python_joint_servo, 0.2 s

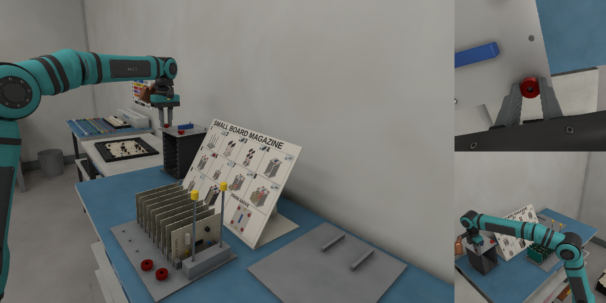R joints -14 12 77 0 91 -68, 758 172 217, 0 0 -100, -99 15 0, 24. Base. Camera 120 -718 463, 72 61 -32, 66 -75 4
arm.servo_j([-0.242, 0.209, 1.348, -0.001, 1.583, -1.181])
arm.gripper.move(0.024)
base.move(0.000, 0.000, 0.000)

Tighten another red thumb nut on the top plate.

arm.servo_j([-0.242, 0.210, 1.348, 0.000, 1.583, -0.570])
arm.gripper.move(0.013)
